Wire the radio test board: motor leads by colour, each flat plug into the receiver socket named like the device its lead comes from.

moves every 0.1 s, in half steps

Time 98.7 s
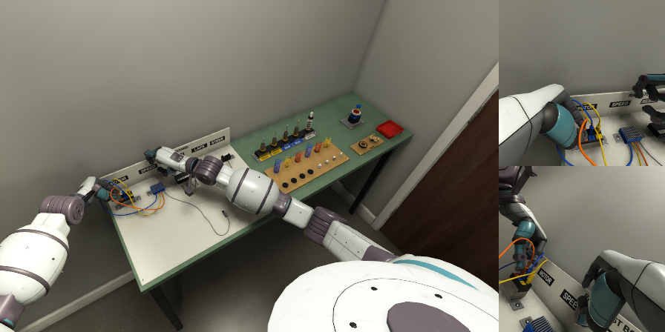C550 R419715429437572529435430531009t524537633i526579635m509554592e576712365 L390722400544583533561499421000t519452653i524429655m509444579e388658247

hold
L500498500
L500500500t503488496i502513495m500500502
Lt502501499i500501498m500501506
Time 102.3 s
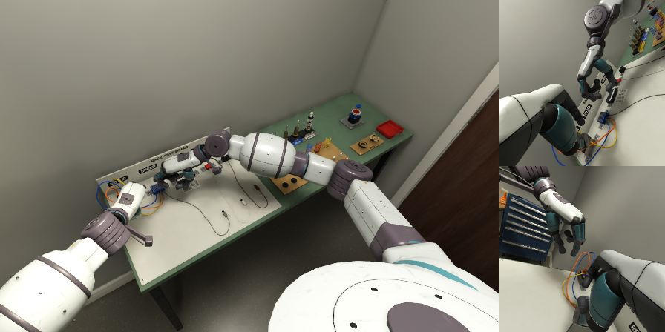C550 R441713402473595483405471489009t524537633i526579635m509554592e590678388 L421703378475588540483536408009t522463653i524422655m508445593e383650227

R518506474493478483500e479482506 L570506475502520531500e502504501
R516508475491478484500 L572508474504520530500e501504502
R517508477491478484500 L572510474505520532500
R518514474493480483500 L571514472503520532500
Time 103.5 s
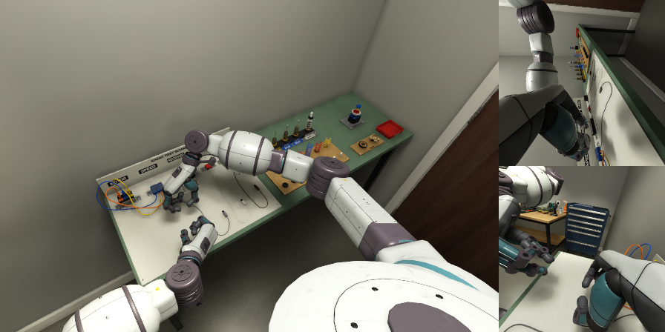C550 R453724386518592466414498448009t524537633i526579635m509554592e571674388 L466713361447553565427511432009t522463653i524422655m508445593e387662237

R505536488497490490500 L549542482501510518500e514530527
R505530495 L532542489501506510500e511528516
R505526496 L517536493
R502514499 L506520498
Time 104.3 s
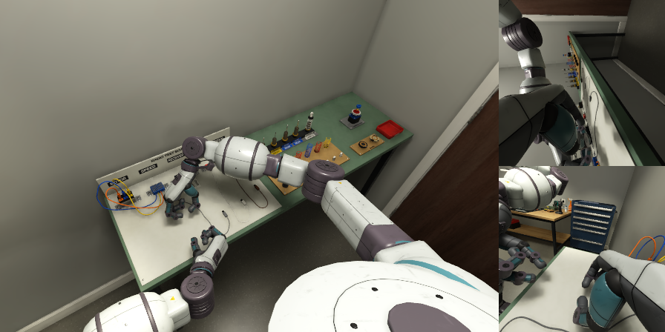C550 R454730385522591466416500445009t524537633i526579635m509554592e568676386 L472722359446550568424506435009t522463653i524422655m508445593e390669241

hold
hold
B500497500
B500492500
B500487500
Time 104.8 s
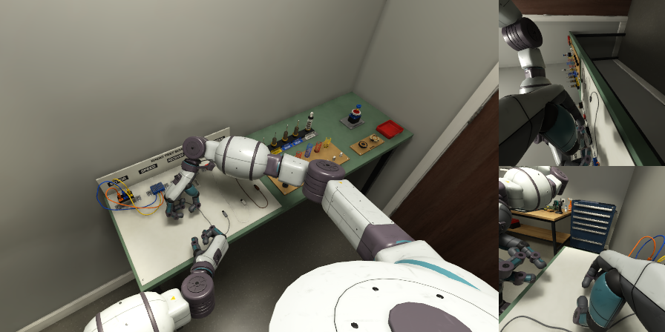C550 R455730385523591466416500445009t524537633i526579635m509554592e569676387 L473722359446550568424507435009t522463653i524422655m508445593e391669241

B500482500
B500477500
B500473500
B500470499
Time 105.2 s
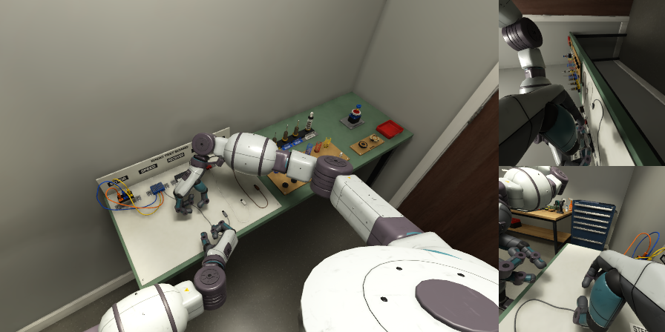C550 R463730391522591466416500445009t524537633i526579635m509554592e577676392 L481722365446550568424507435009t522463653i524422655m508445593e399669246

B500467499
B500465500
B500463500
B501463500
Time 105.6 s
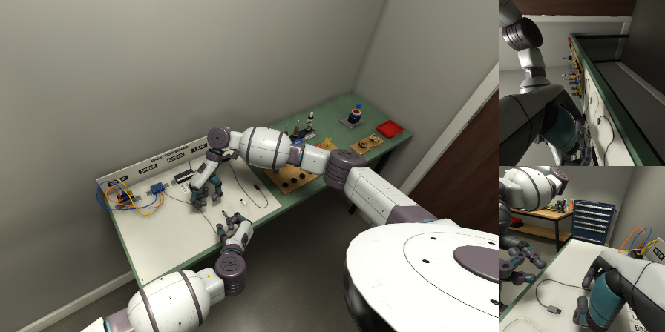C550 R476730399522591466416500445009t524537633i526579635m509554592e590676400 L494722373446550568424507435009t522463653i524422655m508445593e412669255

B501464500
L500500500 B500466500
B500468499
R499500498 B500471499
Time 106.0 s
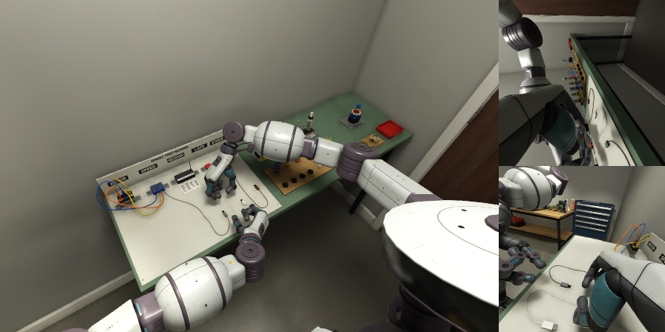C550 R489730408522591466416500446009t524537633i526579635m509554592e602677409 L507722382446550568424506435009t522463653i524422655m508445593e424669264

R500500500 B500474500
B500478500
B500483500
B500488500
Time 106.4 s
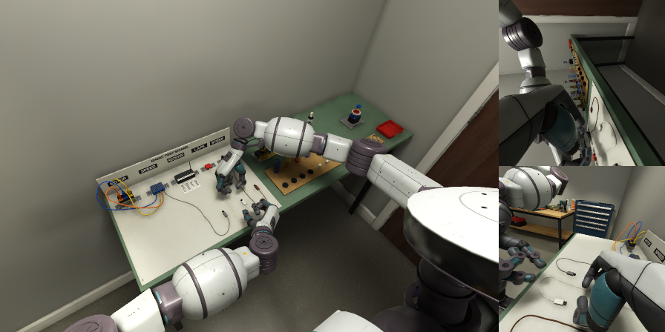C550 R498730414522591466416500446009t524537633i526579635m509554592e611677414 L515722387446550568424506435009t522463653i524422655m508445593e432669269

B500493500
hold
hold
hold
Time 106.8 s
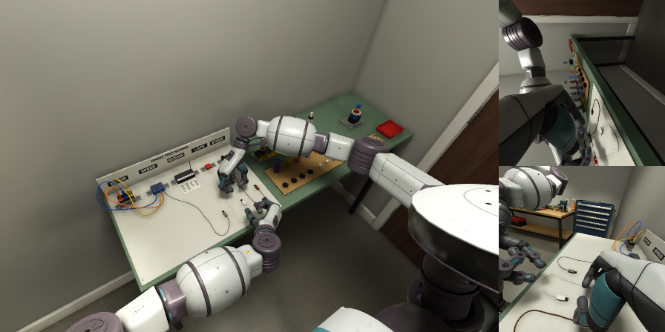C550 R499730414522591466416500446009t524537633i526579635m509554592e612677415 L517722388446550568424506435009t522463653i524422655m508445593e434669270

hold
hold
hold
hold
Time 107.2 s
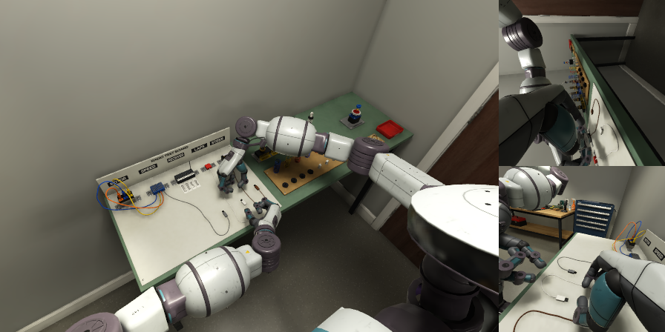C550 R499730414522591466416500446009t524537633i526579635m509554592e612677415 L517722388446550568424506435009t522463653i524422655m508445593e434669270

hold
hold
hold
R512514482498502499500 L498512515500502500500
R524528467495504497500 L495522528500504500500
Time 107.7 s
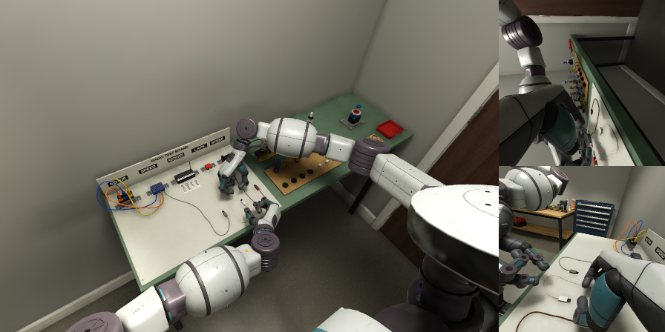C550 R501732411523591465416500446009t524537633i526579635m509554592e613677415 L516724390447550568424507436009t522463653i524422655m508445593e434670271

R528538465495506495500 L492528533500504500500
R520536474495506497500 L492524533500504500500
R512534482496504499500 L493522527500504500500
R504526493 L495518520500504500500
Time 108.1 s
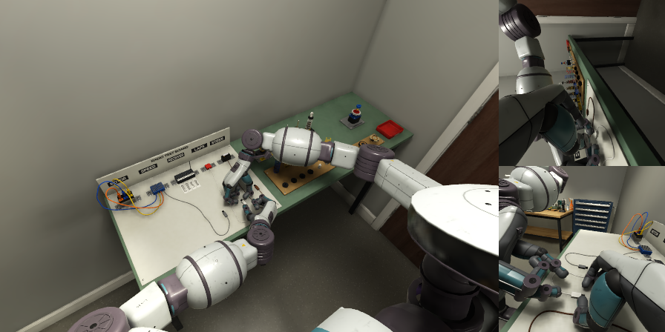C550 R504740406523589461414500449009t524537633i526579635m509554592e619683413 L515729396449550570422506438009t522463653i524422655m508445593e435672273

R501514498 L499510511
hold
Rt499498501
hold
Rt500499500i500497499m500500499
R499504498t500502499i501495498m500499496
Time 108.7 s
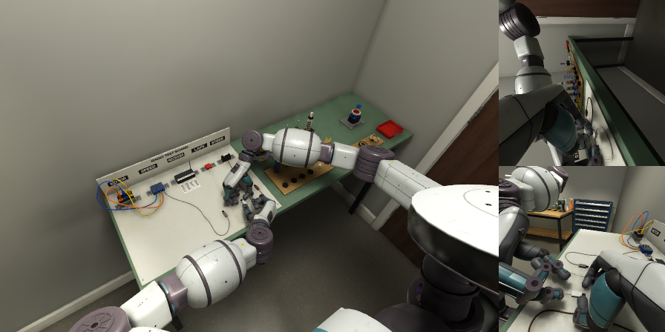C550 R504740406523589461414500449009t524537632i526579635m509554592e620684413 L515729397449550570421506439009t522463653i524422655m508445593e436672274

R499502498t500503500
Rt500503500m500500496
R500500500i500498500m500500496
Rt500502500m500500496
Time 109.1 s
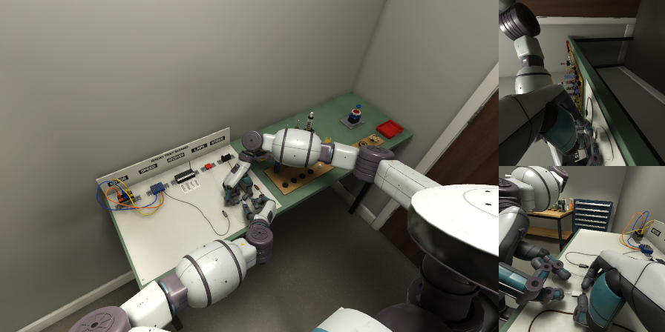C550 R505740406523589461414500449004t525540632i527574633m509554587e620684413 L515729397449550570421506439009t522463653i524422655m508445593e436672274

Rt500502500m500500496
Rt500502500i500498500m500500496
Rt500502500m500500496
Ri500498500m500500496
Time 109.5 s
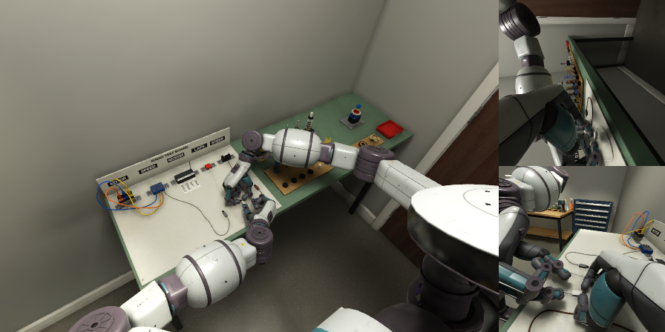C550 R504740406523589461414500449001t525542632i527572633m509554582e620684413 L515729397449550570421506439009t522463653i524422655m508445593e436672274

Rt499502500i500498500m500501497
hold
Rt500502500i500498500m500502499
Rt500502500
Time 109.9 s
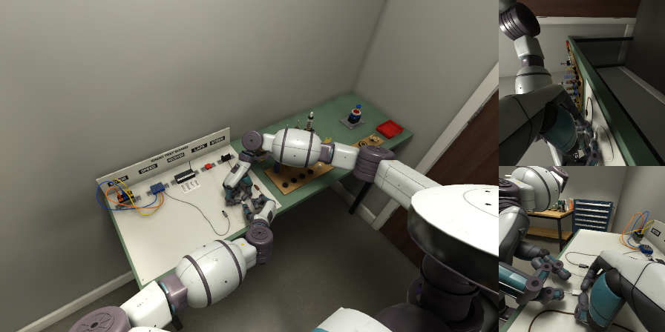C550 R504740406523589461414500449000t524543632i527570633m509555579e620684413 L515729397449550570421506439009t522463653i524422655m508445593e436672274

Rt500501501i500499501
R500500500i500500501m500499503
Rm500499504
Ri500499500m500499504
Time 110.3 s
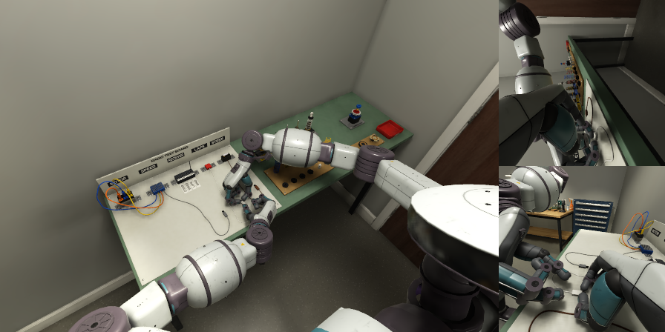C550 R504740406523589461414500449000t525544633i527570634m509555582e620684413 L515729397449550570421506439009t522463653i524422655m508445593e436672274

Rt500501500m500500503
Rt500502500
Ri500498500
R500496500t500503499i500497499
R500488500m500500499
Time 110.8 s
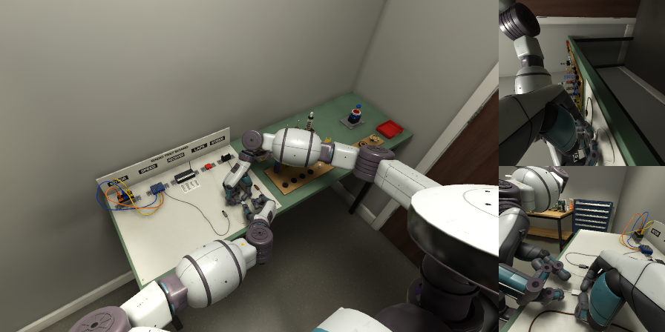C550 R504740406523589461414500449000t524544633i527569635m509555584e620684413 L515729397449550570421506439009t522463653i524422655m508445593e436672274

R500482500t500503499
R500480500
R500486500t500502499i500498499
hold
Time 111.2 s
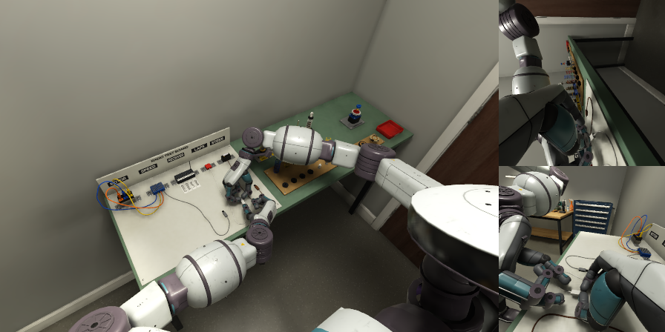C550 R504736406523589461414500449000t524545633i527569635m509555583e620682414 L515729397449550570421506439009t522463653i524422655m508445593e436672274

R500498500
Rm500500501
hold
hold
L492510500500504500500
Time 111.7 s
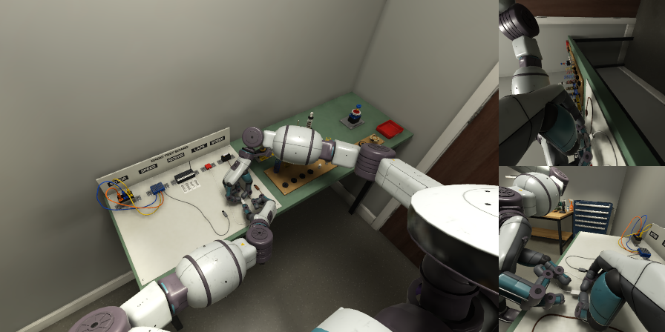C550 R504736406523589461414500449000t524545633i527569635m509555584e620682414 L515729397449550570421506439009t522463653i524422655m508445593e436672274

L482518501500506500500
L478522504500508500500
L481520505500508500500
L485516506500508500500
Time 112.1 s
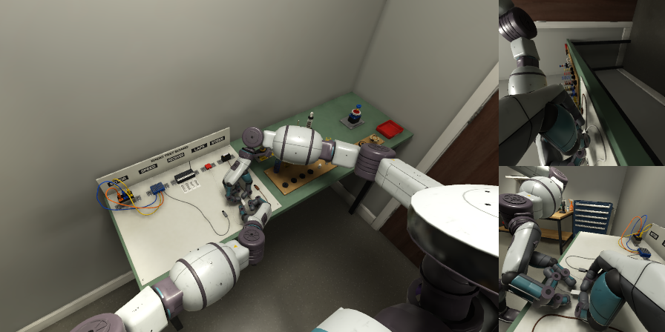C550 R504736406523589461414500449000t524545633i527569635m509555584e620682414 L511734398453550573418506443009t522463653i524422655m508445593e435672270

L491510506500506500500
L495504505
hold
hold
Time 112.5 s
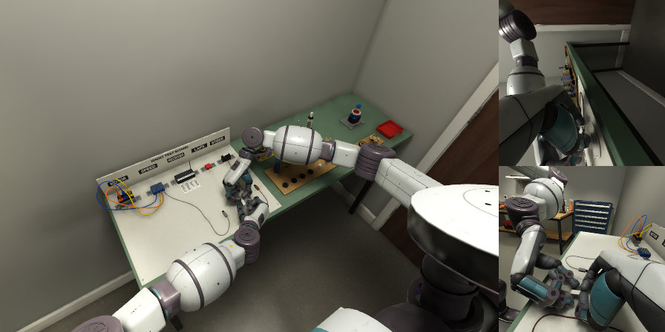C550 R504736406523589461414500449000t524545633i527569635m509555584e620682414 L510735399455550574417506445009t522463653i524422655m508445593e434671269

hold
L499500502t500497500i500502500
L499502504t500495500i500504500
hold
Lt500496500i501504500
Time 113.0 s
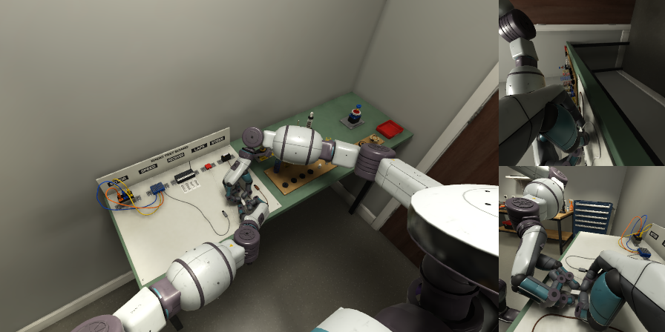C550 R504736406523589461414500449000t524545633i527569635m509555584e620682414 L510735400455550574417506445003t522458653i524425655m508445593e434672270

Lt500496500i501504500
Lt499496500i500504500
Lt500501500i500502500
Lt500496499i500504499m500500499
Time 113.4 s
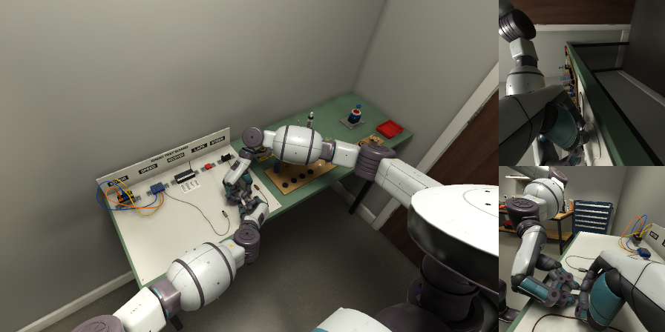C550 R504736406523589461414500449000t524545632i527569634m509555584e620682414 L510735400455550574417506445000t521457654i524427655m508445593e434672270

Lt501490497i501509497m500501496
Lt501486495i502513495
Lm500500496
Lt501486496i502513496m500500496
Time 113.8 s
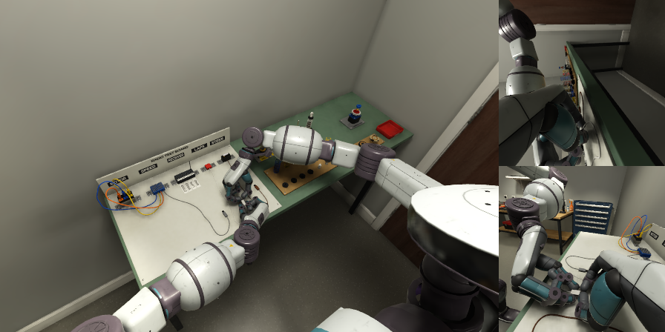C550 R504736406523589461414500449000t524545633i527568634m509555584e620682414 L510735400455550574417506445000t521455652i524429654m508446588e434672270

Lt502487496m500500496
Rt500501500i500499500 Li502513496m500500496
Ri500499500 Lm500500496
Rt500499500i500501500
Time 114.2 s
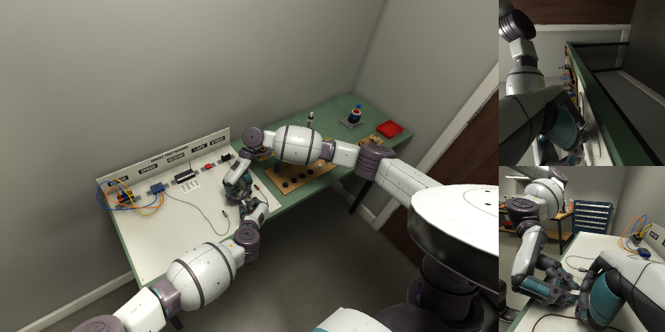C550 R504736406523589461414500449000t524545633i527568635m509555584e620682414 L510735400455550574417506445000t521454653i524429655m509445583e434672270

Lm500500496
Rt500498500i500502500
Rt500498500i500502500
Rt500496500i499505500m500500501 Lm500499498
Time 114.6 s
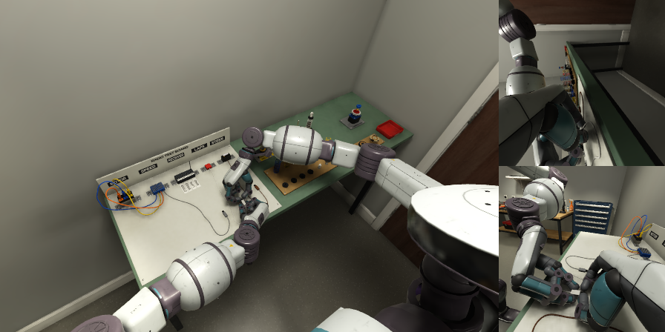C550 R504736406523589461414500449000t524543633i527570634m509555584e620682414 L510735400455550574417506445000t521454653i524428655m509445580e434672270

Rt500493500i499508500m500499505
Rt500495501i499507501m500499506
Ri499505501m500500506
Rm500500504
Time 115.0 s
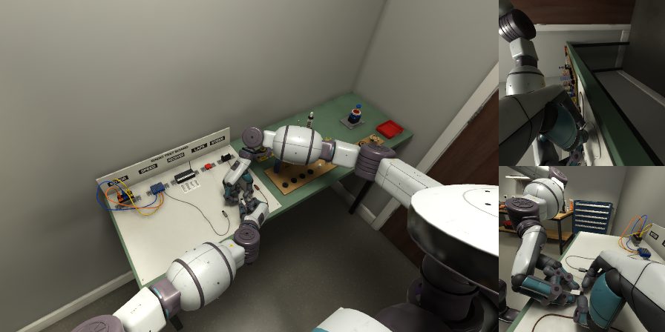C550 R504736406523589461414500449008t524538634i526578635m509554590e620682414 L510735400455550574417506445000t521454653i524428655m509444579e434672270

Rm500500503
R499500502
R494498508
R492498510
R496498507
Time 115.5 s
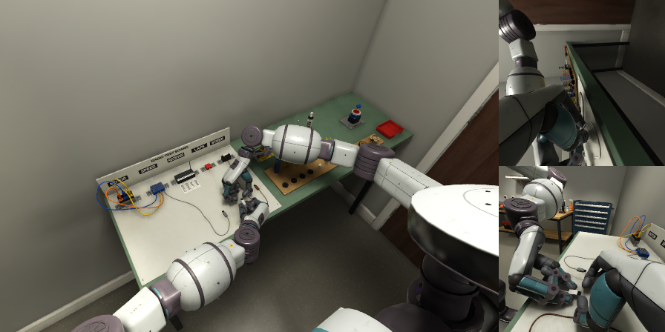C550 R504736408523589461414500449009t524538634i526579635m509554593e619682414 L510735400455550574417506445000t521454653i524428655m509444579e434672270

R499500502
hold
hold
R499488513
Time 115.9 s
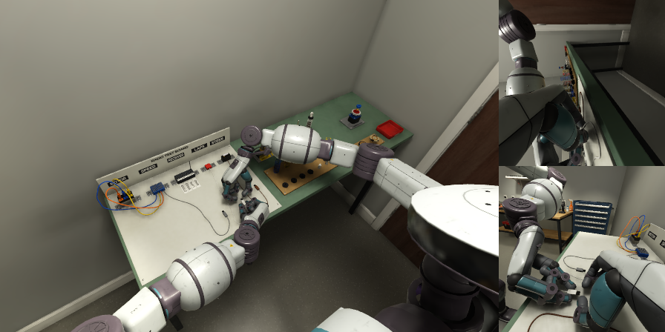C550 R503736408523589461414500449009t524538634i526579635m509554593e618682414 L510735400455550574417506445000t521454653i524428655m509444579e435672270

R499474525 L498498501
R501462533502506501500 L498494501
R505460532505512505500 L500490500
R505464528508520508500e547480514 L498478499
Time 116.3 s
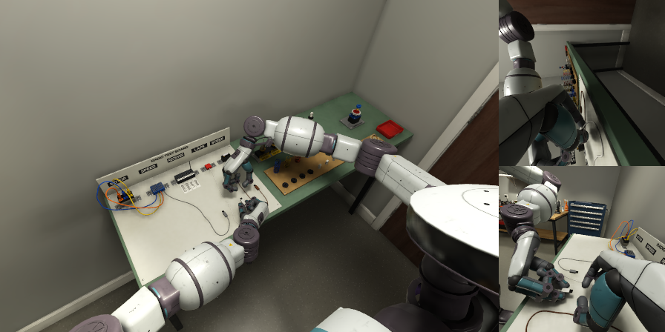C550 R503728415518591462411499455009t524538634i526579635m509554593e620679415 L510734400455550574417506445000t521454653i524428655m509444579e434671270

R506472521513528509500 L491468498499500498500
R505476517513532511500 L482462501497494488500e489470491
R504480514514534513500 L474462503496488478500e490472486
R502482514514534513500 L471466506497484472500
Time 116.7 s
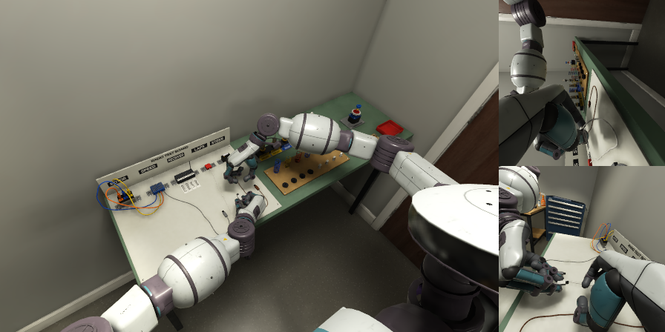C550 R504723419503595469403496477009t524538634i526579635m509554593e634676417 L505726400456556570421514440000t521454653i524428655m509444579e432665267

R500484515514532513500 L469470508495482468500
R497484513514532513500 L468472511494482469500
R497486513515534510500 L466474511494484469500
R497488513515534510500 L466478511495484468500
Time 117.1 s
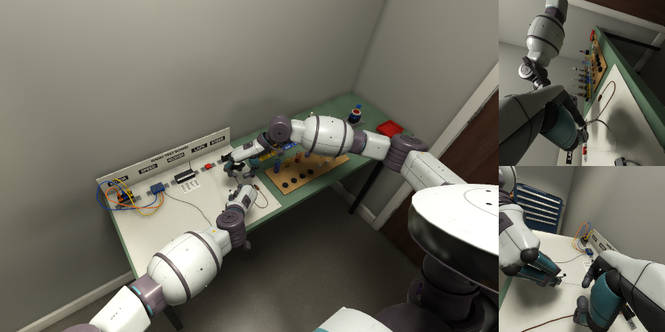C550 R502720423489598481401489501009t524538634i526579635m509554593e645674417 L499720402463569562435528430000t521454653i524428655m509444579e431662264

R495488512514532513500 L464480512495482468500t503488496i502514495
R493490512514532513500 L464482512495482468500
R491492511516532512500 L462482514495482468500
R489494511516532512500 L461484515495482468500e496488493
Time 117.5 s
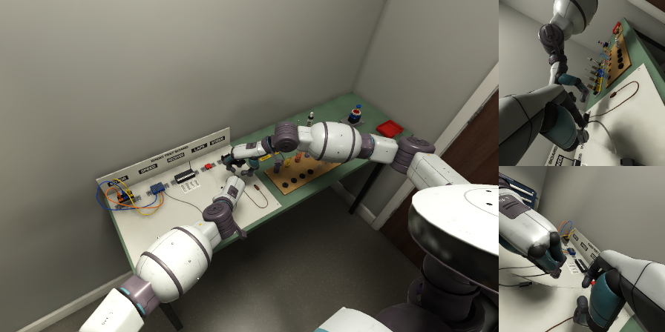C550 R500717426477597496405479523009t524538634i526579635m509554593e651675416 L491717405473580554453539420000t521454653i524429655m509444579e430661260

R489494511515532510500 L461486515494482471500
R487496512515532510500 L459488515494482471500
R485496512515534510500 L461488515495482468500
R482500511515534510500 L459490515495482468500
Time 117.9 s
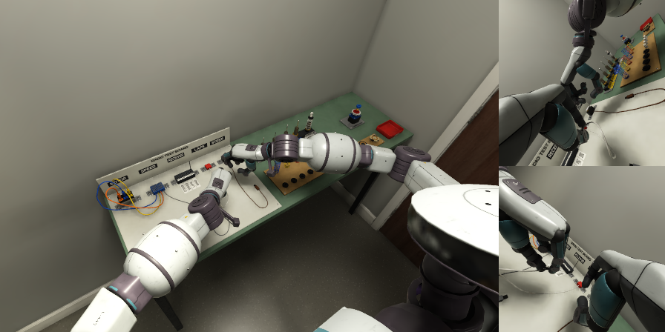C550 R497716429470595512415468543009t524538634i526579635m509554593e651684413 L483715408486587548475544414000t521455653i524429655m509444579e429659259

R480500510516534512500 L461490517495484468500
R478502512516534512500 L460492519495484468500
R476504513515534510500e459556472 L460494519495482468500
R474508511517534510500e450552470 L459496517494482469500
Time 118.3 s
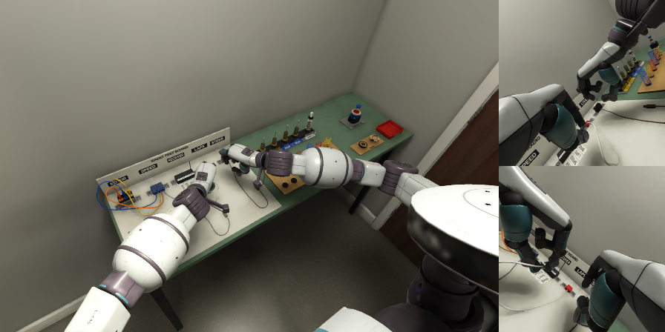C550 R492716433467590530431456558009t524538634i526579635m509554593e644696407 L475713411502590543497543410000t521455653i524429655m509444579e429658259

R472508512517534510500 L459496517494482469500
R470510512515534510500 L460498519495482468500
R468514513515534508500 L462502519496482470500e498490509
R464516512517534508500 L460502519494482471500e499488511
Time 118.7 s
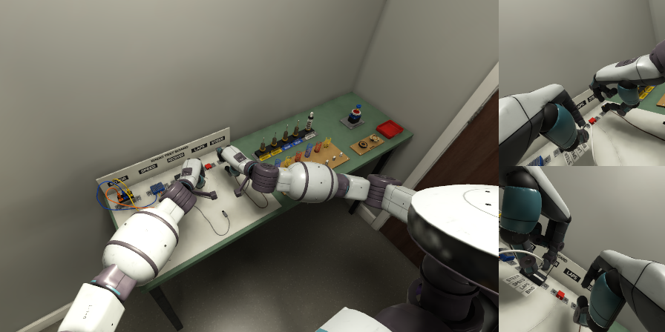C550 R486717436469583547451444567009t524538634i526579635m509554593e632707399 L467713415518590540518537409000t521455653i524429655m509444579e429656260

R460518513517534510500 L460500521494482469500
R456522512515534510500 L460504521495482468500
R455528510515534508500e412530458 L460506521495484468500
R457524510514530507500e418518466 L460508521494484469500
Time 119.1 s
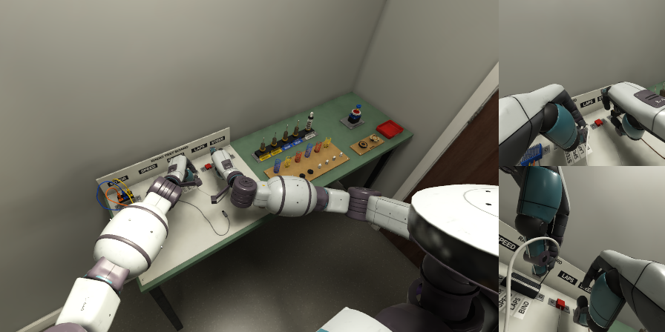C550 R477721439476575562472434570009t524538634i526579635m509554593e615714391 L459714420535585539538526411000t521455653i524429655m509444579e429654263

R465520508512522505500 L463508523494482469500
R478514504507514502500 L465508524495482468500
R492506502502506501500 L465512524495482468500
R500502500 L466516526494482471500e505502528
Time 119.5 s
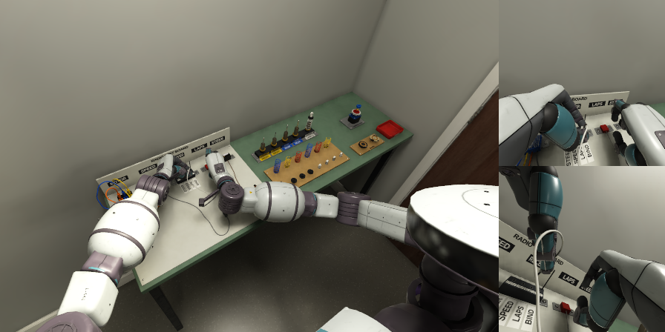C550 R473723441480572567480430569009t524538634i526579635m509554593e605716386 L452716426549576541554510416000t521454653i524429655m509444579e429654268

L469520529494482471500
R500502500 L470522533495484472500t501487496i502513495
L472528533496486478500
L479526531499492488500
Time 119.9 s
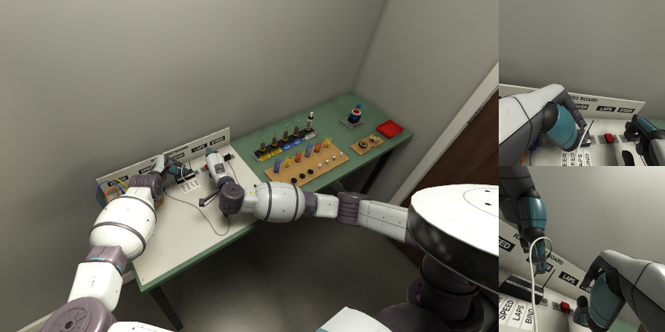C550 R473723440480572567479431569009t524538634i526579635m509554593e605716386 L446721433559568544563496423000t521454653i524429654m509444579e431657275

L486522526
L492514515
L498506507
hold
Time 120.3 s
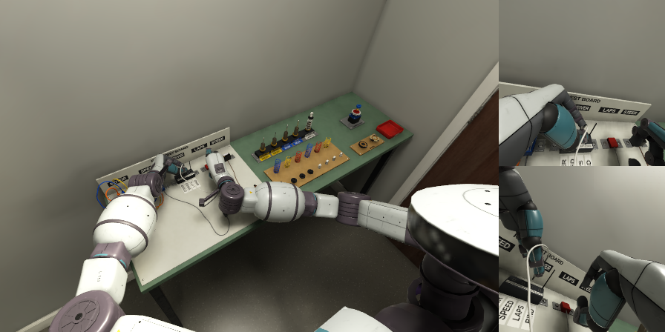C550 R473723440480572567479431569009t524538634i526579635m509554593e605716386 L445723436559568545563496423000t521454653i524429654m509444579e433661279

hold
hold
R510498520500488500500
R519496540500474500500
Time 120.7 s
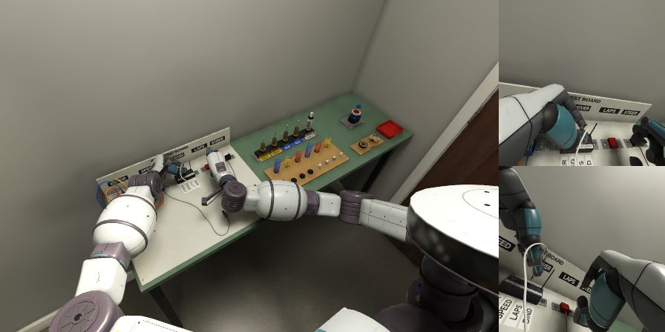C550 R474723443476572565475430567009t524538634i526579635m509554593e608715388 L444723436559568545563496423000t521454653i524429654m509444579e433660279

R525496547500468500500
R522496542500466500500e579468545
R519496538501466502500e577464545
R519496538499466502500
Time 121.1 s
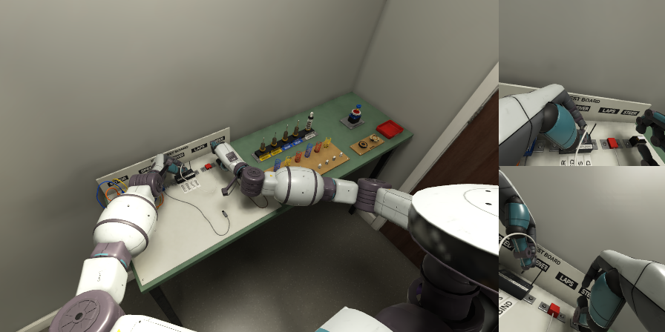C550 R478722452462572558460430559009t524538634i526579635m509554593e624709397 L445723436558568545563496423000t521454653i524429654m509444579e433660279

R518496536498466501500
R519492538498466501500
R519496540498466501500 L500500500
R520496542499466502500
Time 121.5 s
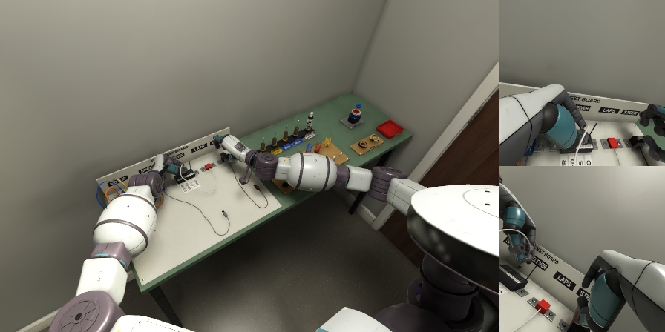C550 R481721459449572547446431548009t524538634i526579635m509554593e636701404 L445723436558568545563496423000t521454653i524429654m509444579e433660279

R520496542499468502500
R517494539500472500500
R511496526500482500500
R506498513498492501500
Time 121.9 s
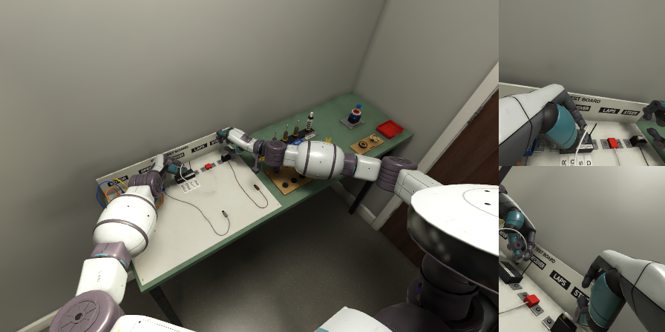C550 R484721466442572538440430539009t524538634i526579635m509554593e643693409 L445723436558568545563496423000t521454653i524429654m509444579e433660279

R502500501498496501500
R501498502
hold
hold
L512506499504500505500
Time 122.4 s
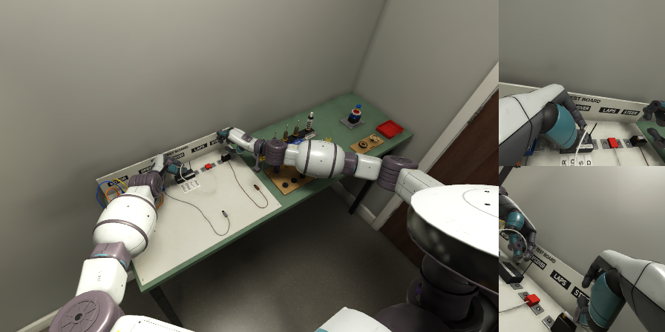C550 R484720466441572537439431539009t524538634i526579635m509554593e643692409 L445723436558568545563496423000t521454653i524429654m509444579e433660279

L522514496509500510500e497494497
L518516497
L506510498503500503500
L500510500
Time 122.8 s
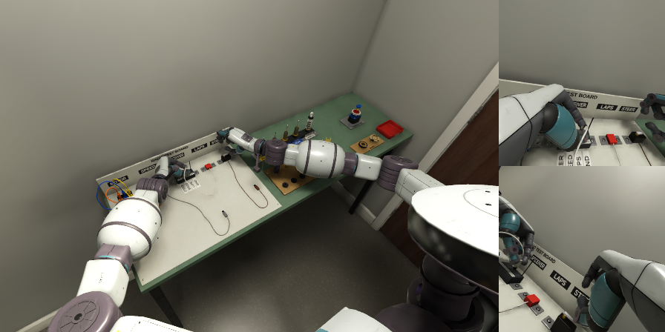C550 R484720466441572537439431539009t524538634i526579635m509554593e643692409 L448726435555569547563503423000t521454653i524429654m509444579e433660278

L500510500
L501510502
L500510500
hold
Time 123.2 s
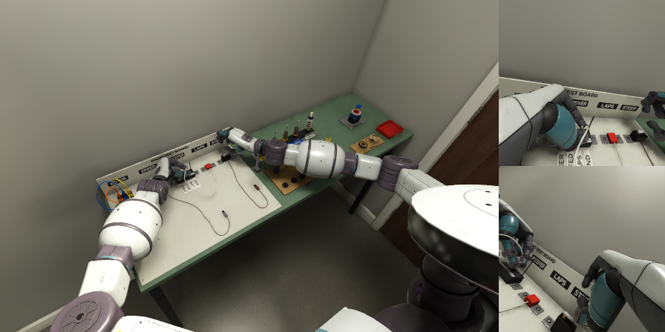C550 R484720466441572537439430539009t524538634i526579635m509554593e643692409 L448727435555568548563503423000t521454653i524429654m509444579e433661278

hold
hold
Lt503478492i504522491m500500501
L500508500t505466485i507533484
